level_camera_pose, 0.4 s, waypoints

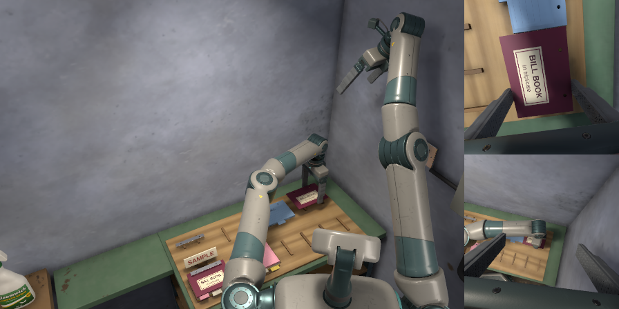R 373 638 1177, -31 86 42, 85 4 53, 128. L 286 1208 1277, 0 100 0, -43 0 90, 104. Base. Camera 1289, -3 61 79, 100 5 0
R593660544469586542585504553128 L571802569500600500457500590104 B500500500

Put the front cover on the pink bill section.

L547800538500600500457500590094
